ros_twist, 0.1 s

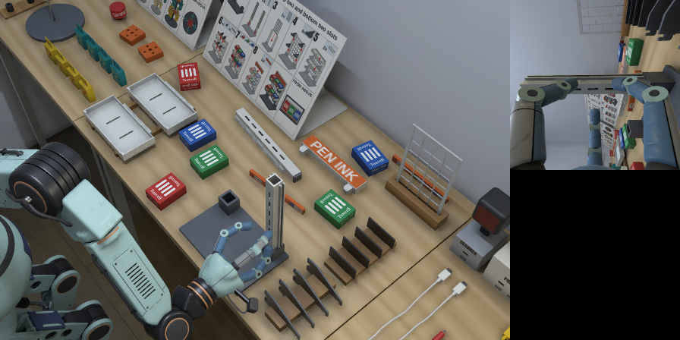R 411 -496 991, 99 11 4, -2 53 -85, 55, tips 0 -35 146, 31 17 146, -31 18 147. Base. Camera -11 -1009 2062, 39 48 -79, 77 -64 -1

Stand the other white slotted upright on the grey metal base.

twist: {linear: {x: -0.022, y: -0.008, z: 0.005}, angular: {x: 0.00, y: 0.00, z: 0.00}}
gripper: {position: 0.055}
thumb: {thumb_x: 0.000, thumb_y: 0.000, thumb_z: 0.000}
index: {index_x: 0.000, index_y: 0.000, index_z: 0.000}
middle: {middle_x: 0.000, middle_y: 0.000, middle_z: 0.000}
cmd_vel: {linear: {x: 0.000, y: 0.000}, angular: {z: 0.00}}
